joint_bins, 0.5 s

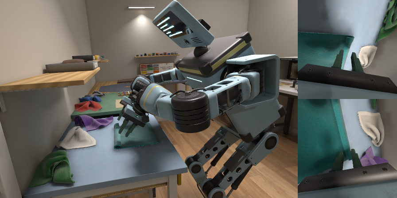R joints 107 38 -82 118 -135 75 -12, 559 -92 818, 58 21 -79, 81 0 59, 24. L joints 116 31 -92 116 46 -79 -2, 557 74 818, 59 -10 -80, 81 1 59, 25. Torso joints 309. Base. Camera 570 818 1162, -18 -95 -25, -98 19 -5

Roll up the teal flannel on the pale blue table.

143 114 140 84 206 141 95 63 139 116 143 81 208 122 85 71 129 128 128 128
